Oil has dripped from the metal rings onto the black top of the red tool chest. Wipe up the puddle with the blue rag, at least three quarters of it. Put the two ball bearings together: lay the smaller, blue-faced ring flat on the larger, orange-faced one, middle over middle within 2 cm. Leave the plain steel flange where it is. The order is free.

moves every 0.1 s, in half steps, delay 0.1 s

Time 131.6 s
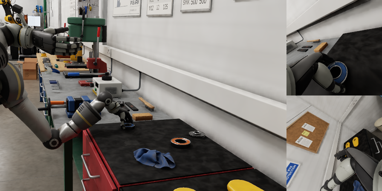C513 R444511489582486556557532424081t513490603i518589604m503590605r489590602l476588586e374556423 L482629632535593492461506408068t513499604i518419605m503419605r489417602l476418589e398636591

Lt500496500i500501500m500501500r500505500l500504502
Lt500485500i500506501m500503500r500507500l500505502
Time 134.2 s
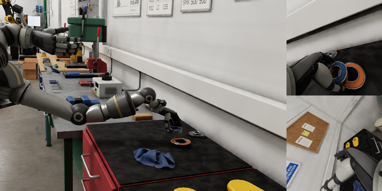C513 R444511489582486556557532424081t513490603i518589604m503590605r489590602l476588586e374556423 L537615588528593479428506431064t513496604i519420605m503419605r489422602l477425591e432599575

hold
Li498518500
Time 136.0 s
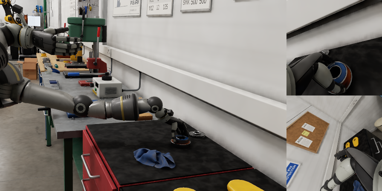C513 R444511489582486556557532424081t513490603i518589604m503590605r489590602l476588586e374556423 L545623580528593479428506431074t513501604i518415605m503415605r489418602l477421590e436589571

Lt500504500i500498500m500498500r500498500l500495498
Lt500503500i500497499m500498500r500497500l500495497
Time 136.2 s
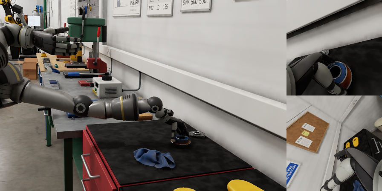C513 R444511489582486556557532424081t513490603i518589604m503590605r489590602l476588586e374556423 L545624580528593479428506431081t513507604i518412605m503412605r489415602l477417588e436589571

Lt500502500r500496500l500496498
hold
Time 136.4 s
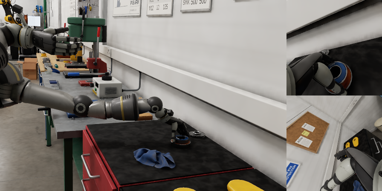C513 R444511489582486556557532424081t513490603i518589604m503590605r489590602l476588586e374556423 L545624580528593479428506431081t513508604i518411604m503411605r489413602l477414587e436589571

Li499500500
Li500501501
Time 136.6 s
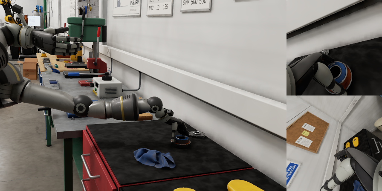C513 R444511489582486556557532424081t513490603i518589604m503590605r489590602l476588586e374556423 L545624580528593479428506431081t513509604i518411604m503411605r489412602l477413586e436589571

Lm500501500
hold
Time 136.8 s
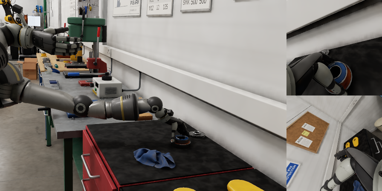C513 R444511489582486556557532424081t513490603i518589604m503590605r489590602l476588586e374556423 L545624580528593479428506431081t513509604i518412605m503411605r489412602l477413586e436589571

L500488500t500502500i500499500m501500500r500498500l500499499
L500464500
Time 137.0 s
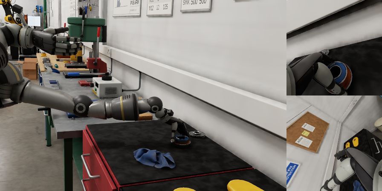C513 R444511489582486556557532424081t513490603i518589604m503590605r489590602l476588586e374556423 L545623580528594479428506431081t513509604i518413605m503411605r489411602l477413586e436589571

L496442499m500499500
L490428500
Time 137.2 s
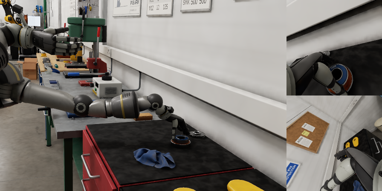C513 R444511489582486556557532424081t513490603i518589604m503590605r489590602l476588586e374556423 L544616580529593479428506431081t513511603i518411604m504411605r489410602l477414587e436588571

L475428498
L457430498
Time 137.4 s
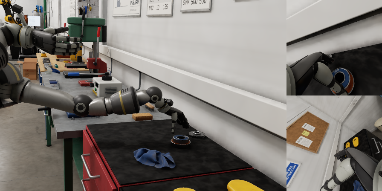C513 R444511489582486556557532424081t513490603i518589604m503590605r489590602l476588586e374556423 L543610580529593479428506431081t513511603i518411604m503411605r489410602l477414587e436588571

L440436497
L430436497
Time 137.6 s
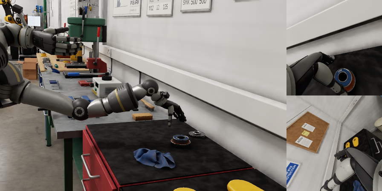C513 R444511489582486556557532424081t513490603i518589604m503590605r489590602l476588586e374556423 L536601580529593479428506431081t513511603i518411604m503410605r489410602l477414587e434595570

L428440495
L430442495
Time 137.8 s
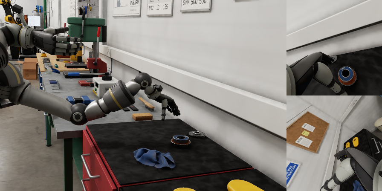C513 R444511489582486556557532424081t513490603i518589604m503590605r489590602l476588586e374556423 L528595579529593479428507431081t513511603i518411604m503410605r489410602l477414587e432600570

L440450495
L455464496
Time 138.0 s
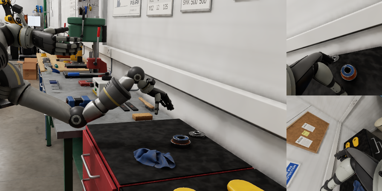C513 R444511489582486556557532424081t513490603i518589604m503590605r489590602l476588586e374556423 L521589579529593479428507431081t513511603i518411604m503410605r489410602l477414587e431602570

L471478499
hold
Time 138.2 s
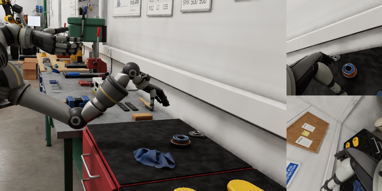C513 R444511489582486556557532424081t513490603i518589604m503590605r489590602l476588586e374556423 L518586578529593479428506431081t513511603i518411604m503410605r489410602l477414587e431602570

hold
hold
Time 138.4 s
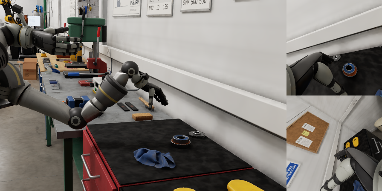C513 R444511489582486556557532424081t513490603i518589604m503590605r489590602l476588586e374556423 L517586578528593479428506431081t513511603i518411604m503410605r489410602l477414587e431602570

L500500500
hold
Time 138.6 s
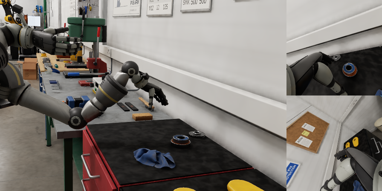C513 R444511489582486556557532424081t513490603i518589604m503590605r489590602l476588586e374556423 L517586578528593479428506431081t513511603i518411604m503410605r489410602l477414586e431602570

hold
hold
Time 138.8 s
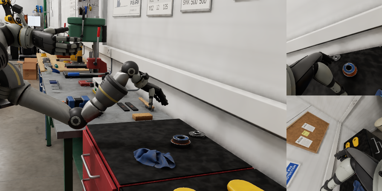C513 R444511489582486556557532424081t513490603i518589604m503590605r489590602l476588586e374556423 L517586578528593479428506431081t513511603i518411604m503410605r489410602l477413586e431602570

hold
hold
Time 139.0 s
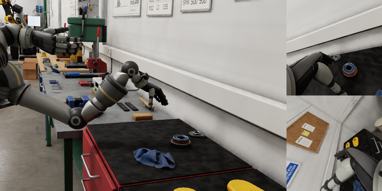C513 R444511489582486556557532424081t513490603i518589604m503590605r489590602l476588586e374556423 L517586578528593479428506431081t513511603i518411604m503410605r489410602l477413586e431602570

hold
hold
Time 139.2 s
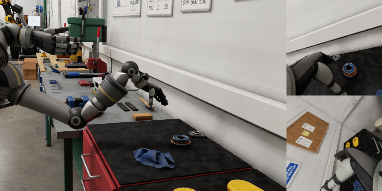C513 R444511489582486556557532424081t513490603i518589604m503590605r489590602l476588586e374556423 L517586578528593479428506431081t513511603i518411604m503410605r489410602l477413586e431602570

hold
hold
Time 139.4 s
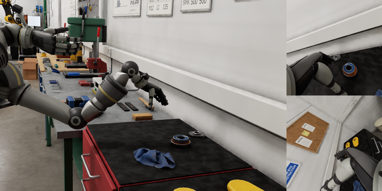C513 R444511489582486556557532424081t513490603i518589604m503590605r489590602l476588586e374556423 L517586578528593479428506431081t513511603i518411604m503410605r489410602l477413586e431602570

hold
hold
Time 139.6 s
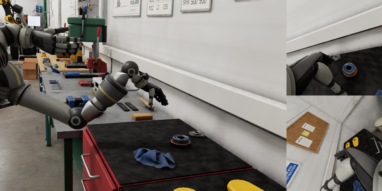C513 R444511489582486556557532424081t513490603i518589604m503590605r489590602l476588586e374556423 L517586578528593479428506431081t513511603i518411604m503410605r489410602l477413586e431602570

done
